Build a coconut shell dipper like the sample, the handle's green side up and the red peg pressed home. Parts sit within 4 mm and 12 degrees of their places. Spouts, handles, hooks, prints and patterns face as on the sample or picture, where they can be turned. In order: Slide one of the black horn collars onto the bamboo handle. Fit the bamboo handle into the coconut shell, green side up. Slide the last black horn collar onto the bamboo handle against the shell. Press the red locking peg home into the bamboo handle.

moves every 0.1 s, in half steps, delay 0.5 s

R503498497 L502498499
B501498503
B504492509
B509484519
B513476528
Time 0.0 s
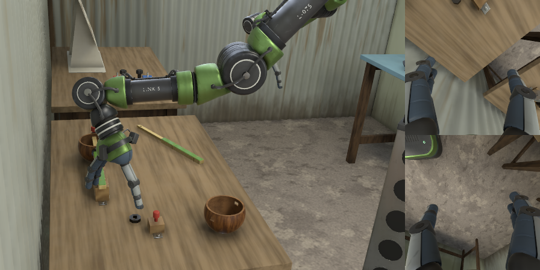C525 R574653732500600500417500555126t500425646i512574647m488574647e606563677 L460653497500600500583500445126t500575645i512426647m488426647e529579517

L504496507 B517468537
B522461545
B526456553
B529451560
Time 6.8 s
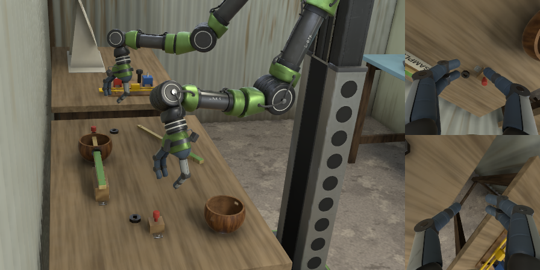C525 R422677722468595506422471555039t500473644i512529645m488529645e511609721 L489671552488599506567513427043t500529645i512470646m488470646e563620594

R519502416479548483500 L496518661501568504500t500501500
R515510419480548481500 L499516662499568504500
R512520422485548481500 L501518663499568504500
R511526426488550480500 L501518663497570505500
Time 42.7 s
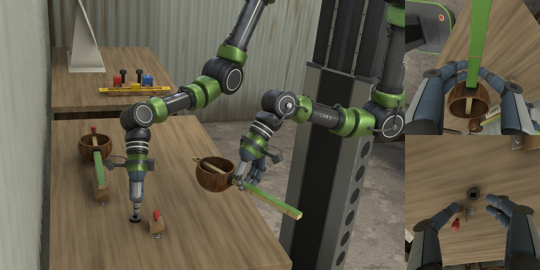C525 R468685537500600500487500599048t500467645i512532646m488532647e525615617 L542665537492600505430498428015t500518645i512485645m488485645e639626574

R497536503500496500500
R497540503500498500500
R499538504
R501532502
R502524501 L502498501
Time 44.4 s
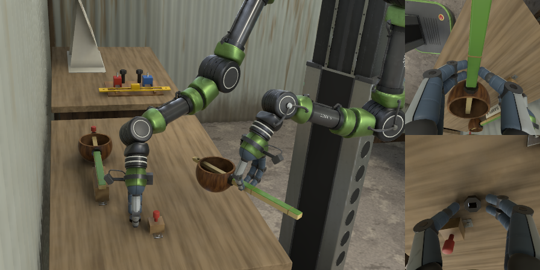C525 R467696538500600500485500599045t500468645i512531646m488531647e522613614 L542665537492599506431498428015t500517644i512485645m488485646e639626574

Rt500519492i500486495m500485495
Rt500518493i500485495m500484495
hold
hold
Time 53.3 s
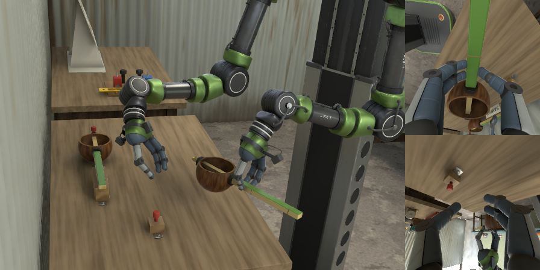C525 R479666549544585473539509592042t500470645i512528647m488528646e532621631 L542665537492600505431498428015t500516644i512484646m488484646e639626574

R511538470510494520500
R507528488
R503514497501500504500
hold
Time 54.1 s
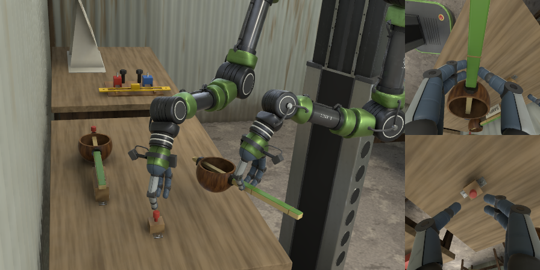C525 R484675527501600500524500597042t500470645i512528647m488528646e535618617 L542665537492599506431498428015t500516644i512484646m488484646e639626574

R493534504
R495538504
R499536502
R501530502
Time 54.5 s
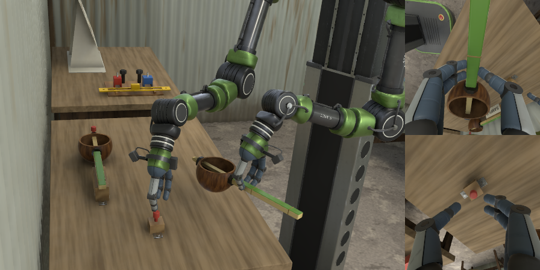C525 R484676527500600500524500597042t500470645i512528647m488528646e535618617 L542665537492600506431498428015t500516644i512484646m488484646e639626574

R502524501
R502518501
hold
R501504502
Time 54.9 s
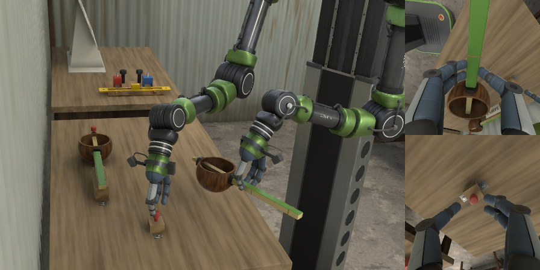C525 R483680527500600500523500597042t500470645i512528647m488528646e534618616 L542665537492600506431498428015t500516644i512484646m488484646e639626574

hold
Lt500470484
hold
hold
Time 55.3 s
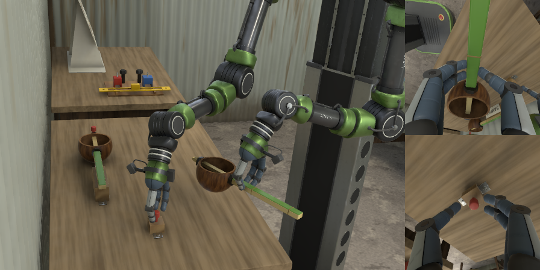C525 R482685527500600500523500597042t500470645i512528647m488528646e534617616 L542665537492599506431498428015t500516644i512484646m488484646e639626574

Rt500505500i500495500m500496500
hold
Rt500505500i500495500m500496500
Rt500505500i500495500m500496500
Rt500505500i500495500m500496500
Rt500505500i500495500m500496500
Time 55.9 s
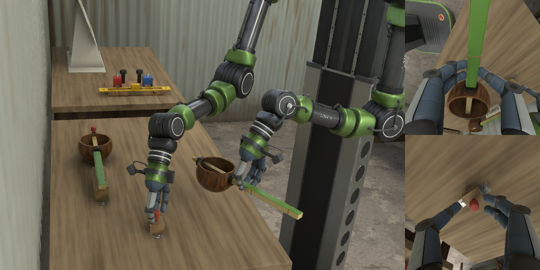C525 R482686527500600500523500597042t500470645i512528647m488528646e534617616 L542665537492600506431498428015t500516644i512484646m488484646e639626574

Rt500505500i500495500m500496500
Rt500505500i500495500m500496500
Rt500505500i500495500m500496500
Rt500505500i500495500m500496500
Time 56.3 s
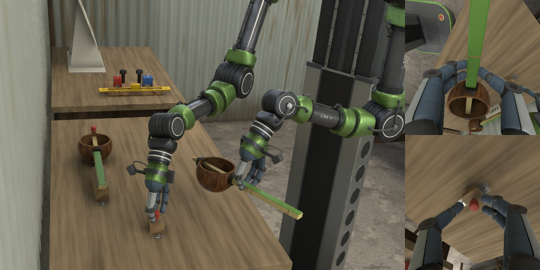C525 R482686527500600500523500597030t500476645i512523647m488524646e534617616 L542665537492600506431498428015t500516644i512484646m488484646e639626574

Rt500505500i500495500m500496500
Ri500496500m500496501
Rt500499500m500496501
Rt500504498i500496498m500498499
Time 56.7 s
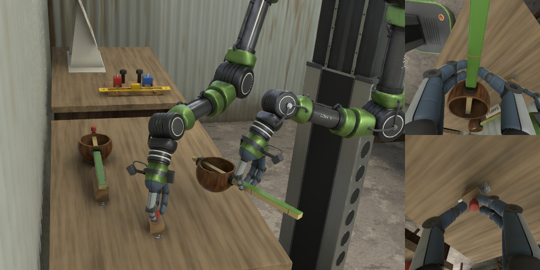C525 R482686527500600500523500597019t500482645i512517647m488519646e534617616 L542665537492600506431498428015t500516644i512484646m488484646e639626574

Rt500512494i500491496m500493496
Rt500519491i500487494m500488494
Rt500519491i500486494m500486494
Rt500517492i500488495m500485494
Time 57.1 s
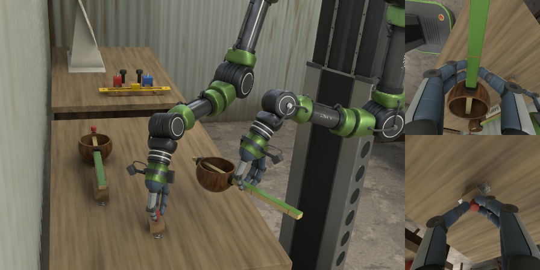C525 R482686527500600500523500597010t500487646i512512647m488515647e534617616 L542665537492600506431498428015t500516644i512484646m488484646e639626574

Rm500484493
hold
hold
R502486501 L490498503
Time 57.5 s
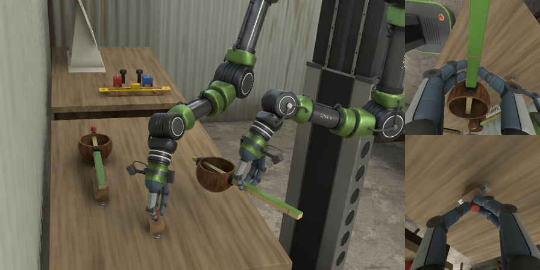C525 R482686527500600500523500597005t500490644i512509646m488515646e534617616 L542665537492600506431498428015t500516644i512484646m488484646e639626574

R502472501 L478498504500500500500
R502456501 L462500504499500498500
R501444504 L448506506497500497500
R492426515500502500500 L432514508495500495500
R482412532500504500500 L420524509494500493500
R465412563500506500500 L418534510494500493500
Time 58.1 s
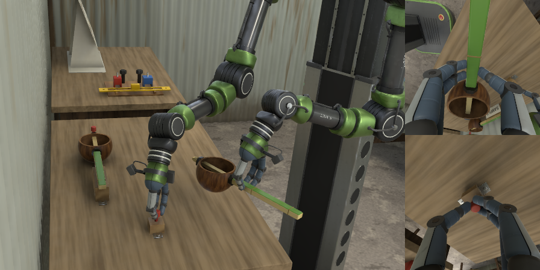C525 R482685527500600500523500597004t500490644i512509646m488515646e534617616 L542665537492600506431498428015t500516644i512484646m488484646e639626574

R459422594500506500500 L424544510494500493500
R464440620500506500500 L444550509495500495500
R483454633500508500500 L462550506495500497500
R515468637500508500500 L482544503t500471485m500529484
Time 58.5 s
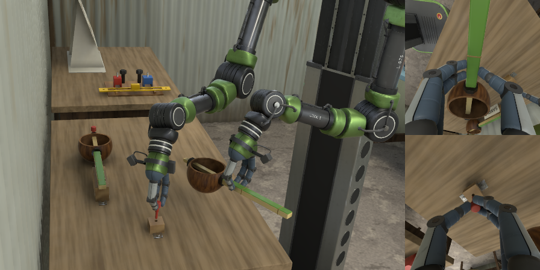C525 R482677528500600500523500597004t500490644i512509646m488515646e535618617 L534666538494600504431499428015t500516644i512484646m488484646e631626571

R542480632502508499500 L494536502
R560502612502506499500t500515493m500483493 L500526500
R564524588502506499500 L502518501
R549538557 L502514499
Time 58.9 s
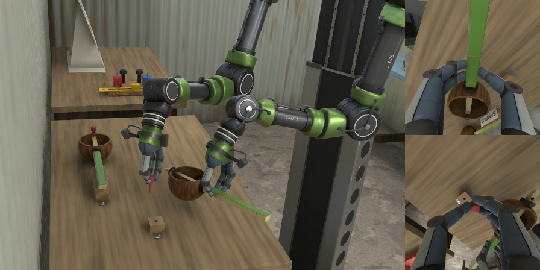C525 R476664541500600500527501596004t500490644i512509646m488515646e535620624 L521673539498600501430499428015t500516644i512484646m488484646e619625569

R529540531 L502512499
R511528511 L502508499
R505516503
hold
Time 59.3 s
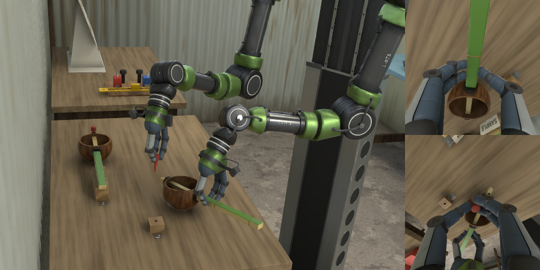C525 R479660562500600499531501595004t500490644i512509646m488515646e545625638 L518680539500600499431499428015t500517644i512484646m488484646e616624569

hold
hold
R501502502501500498500
R499508502502498493500
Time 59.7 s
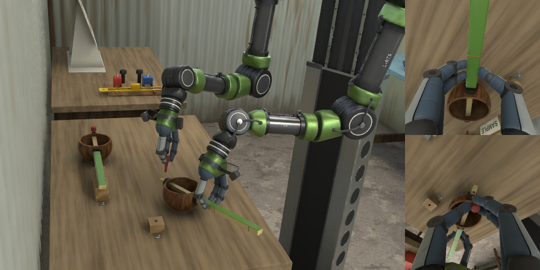C525 R485666570500600500533500595004t500490644i512509646m488515646e552626646 L518683539499600499431499428015t500517644i512484646m488484646e616624569

R498514501502498493500
R498516501502498493500
R501516502m500483491
R501516502501500498500
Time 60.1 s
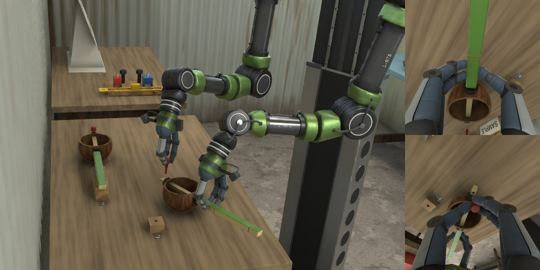C525 R485667570500600500533500595004t500490644i512509646m488515646e552626646 L518683539499600499431499428015t500517644i512484646m488484646e616624569

R501516502
R502516499
R502516499
R502516499
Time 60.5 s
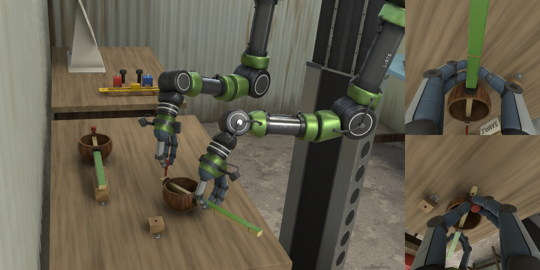C525 R485670570504600501532497595004t500490644i512509646m488515646e551626644 L518683539499600499431499428015t500517644i512484646m488484646e616624569

R502520499
R502526501
R504534501
R504540501i500491497m500483494
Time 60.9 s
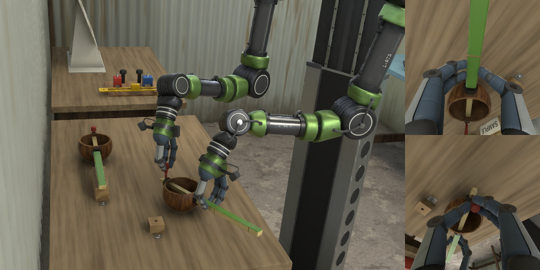C525 R485672570505600502532497595004t500490644i512509646m488515645e551626644 L518683539499600499431499428015t500517644i512484646m488484646e616624569

R502536499t500516492i500491496m500486496 L500502500500500500500
R502524499
R502520501 L502498501
Rm500484495
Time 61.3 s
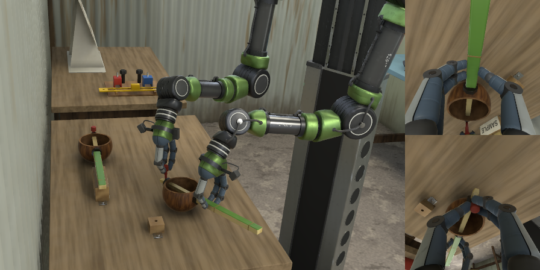C525 R485674569504600501532497595003t500490644i512506645m488514644e550626644 L518682539499600499430499428015t500517644i512484646m488484646e616624569

R504510501
R504500501
R505494503
R505490503
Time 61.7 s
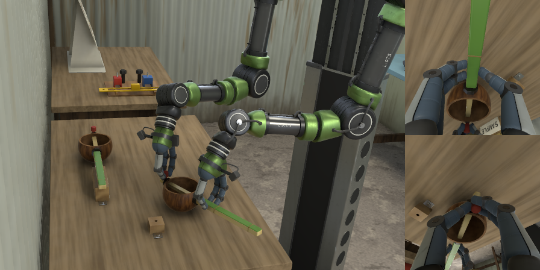C525 R485679569504600502532497595002t500491643i512506645m488516645e551626644 L518683539499600499430499428015t500517644i512485646m488485645e616624569

hold
hold
hold
hold
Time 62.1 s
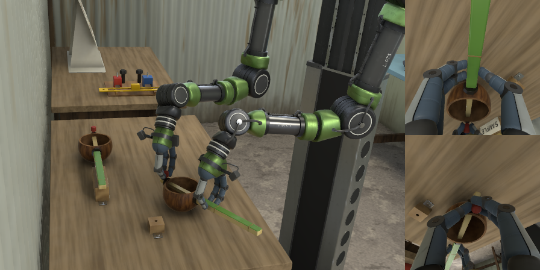C525 R485679569505600502532497595002t500492643i512506644m488516646e550626644 L518683539500600499430499428015t500517644i512485646m488485645e616624569

hold
R500492500
R500490500
R500488500
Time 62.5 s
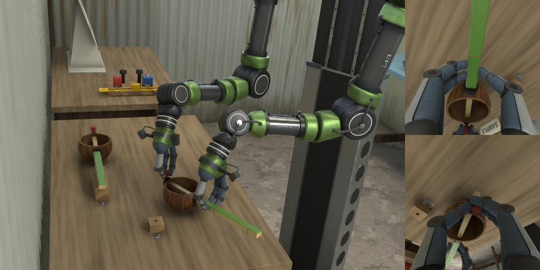C525 R485678569505600502532497595002t500492643i512505644m488516646e551626644 L518683539499600499430499428015t500517644i512485646m488485645e616624569

R502490501
R502496501
R502502501
R504504499502500501500i500494497 L504500499502500501500
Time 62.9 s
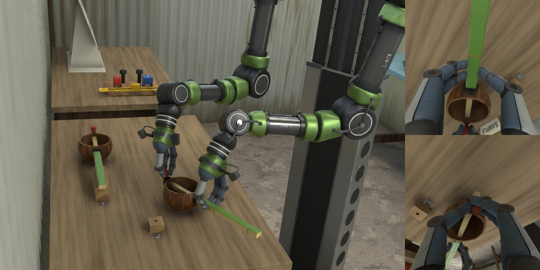C525 R485678570505600502532497595002t500492643i512504644m488516646e551626644 L518683539499600499430499428015t500517644i512485646m488485645e616624569

R505500496503500503500 L505502496505500505500
R509494494506500507500 L507506496508500508500
R512488492509500510500 L509508494512500513500
R514484490512500513500 L511510493514500515500
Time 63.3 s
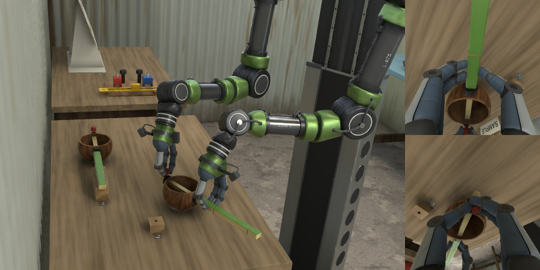C525 R485677570505600502532497595001t500492643i512504644m488516646e551626644 L518683539499600499430499428015t500517644i512485646m488485645e616624569

R516484489514500515500 L510510491515500517500
R516484489514500515500 L510510491517500516500
R516484489512500513500 L510512491515500517500
R512486491509500512500 L509510494514500515500
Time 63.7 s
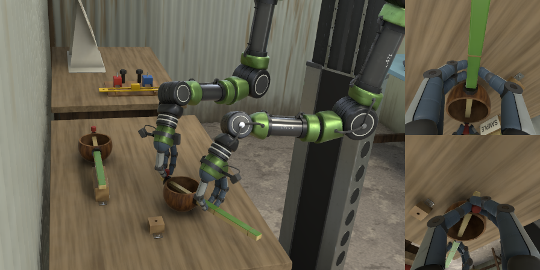C525 R485677569503600504532495595001t500492643i512504644m488516646e551626644 L519684539496600502430499428015t500517644i512485646m488485645e617624569

R509490494508500508500 L505506496509500512500
R505494496 L504502499
hold
hold
